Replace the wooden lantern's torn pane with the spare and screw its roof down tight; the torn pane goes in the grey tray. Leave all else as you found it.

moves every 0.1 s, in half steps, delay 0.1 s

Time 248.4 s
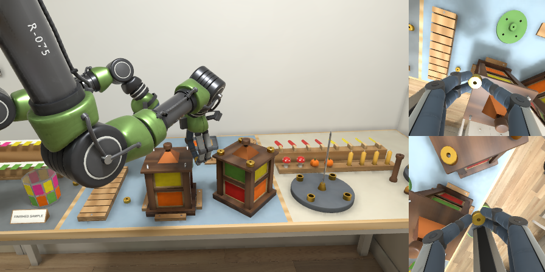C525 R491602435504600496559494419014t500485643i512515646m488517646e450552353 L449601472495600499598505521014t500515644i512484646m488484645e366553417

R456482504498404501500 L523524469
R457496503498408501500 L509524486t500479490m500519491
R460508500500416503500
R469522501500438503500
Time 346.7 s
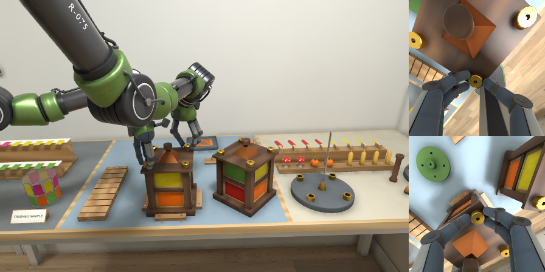C525 R482608468506600498595494469022t500480644i512520646m488520646e460539385 L453608438496600504566506425023t500520644i512480646m488479646e365554414

R496498493500344503500t500498500i500502500m500502500 L501500502500344497500t500502500i500499500
R499500493498352501500t500498501 L503500503502354499500m500499500
R499498493498392501500t500498501 L503500500500392497500
R496498495498438501500t500498501 L504498499
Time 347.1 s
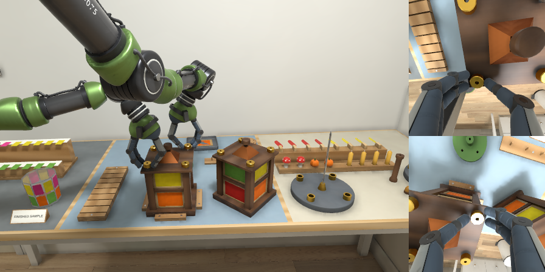C525 R482608468505600503589494545026t500478645i512522646m488522647e463530396 L453608439494600500600506494026t500521644i512479646m488479646e358554410

Lt500501501
R497498497500490500500 Li500499500
hold
Lt500501500m500499500
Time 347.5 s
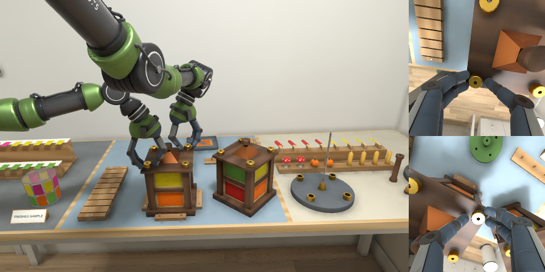C525 R481608468505600503583495556027t500477646i512522646m488522647e463529398 L454608439495600500600505505027t500522645i512478646m488478646e357554410

hold
Rt500504500i500497500m500496500 Lt500496500i500504500m500504500
R500498497500502500500t500505500i500496500m500495500 L497500500501502502500
R500498497500506500500t500505500m500495500 L497500500501504502500t500496500i500504500m500504500
R502498496500508500500t500505500i500496500m500495500 L497500500500506500500t500495500i500504500m500504500
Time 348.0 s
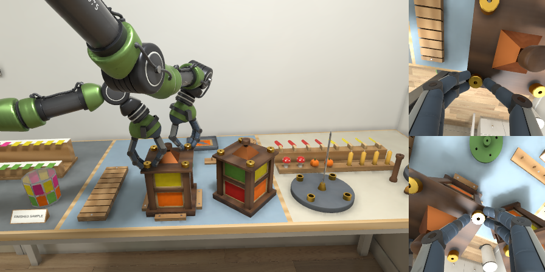C525 R481608468505600503583495555021t500481646i512519646m488519647e463529398 L453608439495600500600505505021t500520645i512481646m488481646e357554410

R499498496500514500500i500496501m500500499 L499500498500514500500t500499500i500499500m500499500
R497498497500552503500t500504499i500498500m500497499 L500500497499552498500t500494498i500504499m500504499
R497500497500594503500t500510495i500493497m500492497 L500500497500594497500t500488495i500508497m500509497
R497500500500628503500t500515493i500490495m500487496 L500500494499628498500t500485493i500511496m500512496
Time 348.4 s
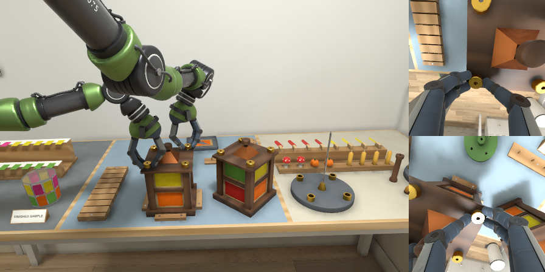C525 R481608468505600502591495542017t500483646i512517647m488518646e463530397 L453608439495600500599505490018t500518645i512483646m488483646e357554410

R497498500501644502500t500513494i500491496m500490496 L500498494499644498500t500484493i500511496m500512496
R497498503501650502500t500514494i500491496m500490496 L499498493499650498500
R498498501501654502500t500516493i500489496m500489496 L498498494499654498500
R500498503500654500500 L496498495499654498500m500512495
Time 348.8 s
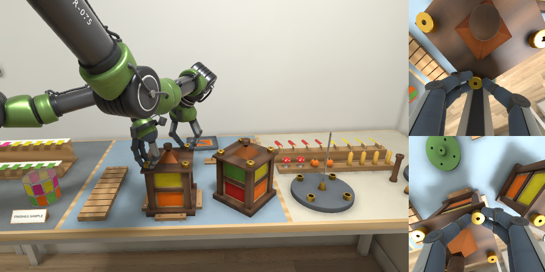C525 R481608468505600498595495468015t500484645i512516646m488516646e461538387 L453608439496600505565506424015t500516644i512484646m488484646e364554413

R501498502500648500500 L495498497498646501500
R501498502502608499500 L495498497498608501500
hold
hold
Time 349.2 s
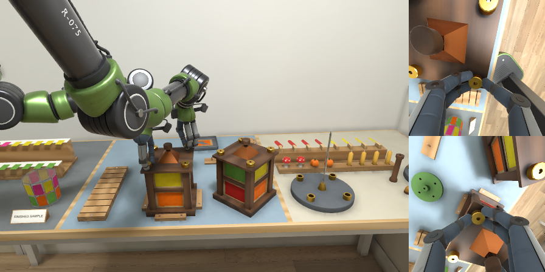C525 R482608469502600495550494414015t500484644i512516646m488516646e456544377 L453608439500600506499506400015t500516644i512484646m488484646e373552417

R499498498502510499500
hold
hold
hold
